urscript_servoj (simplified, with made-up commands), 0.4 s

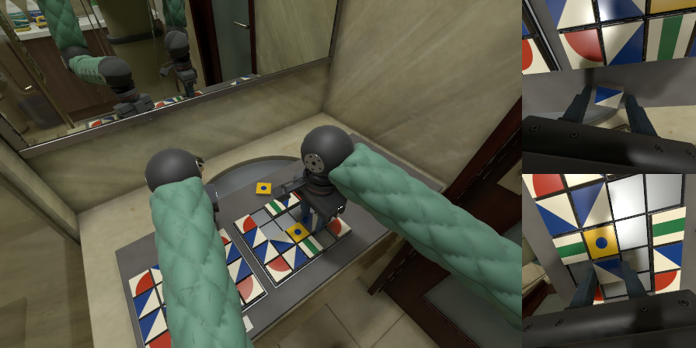R joints -6 -6 -19 108 -8 -105 106, 526 -28 39, -1 -1 -100, 100 1 -1, 39. L joints 4 7 -10 101 10 -89 -8, 680 194 35, 23 -8 -97, 34 94 0, 54. Torso joints 945. Camera 316 236 510, 61 -37 -70, -54 -84 -3
right: servoj([-0.0973, -0.1016, -0.3366, 1.8925, -0.1361, -1.8333, 1.8495])
right: rq_move(164)
left: servoj([0.0684, 0.1284, -0.1789, 1.7619, 0.1740, -1.5602, -0.1408])
left: rq_move(130)
set_torso([0.945])

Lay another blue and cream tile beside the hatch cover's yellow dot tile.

right: servoj([-0.0989, -0.1015, -0.3357, 1.8876, -0.1362, -1.8256, 1.8493])
right: rq_move(174)
left: servoj([0.0664, 0.1283, -0.1794, 1.7558, 0.1738, -1.5520, -0.1417])
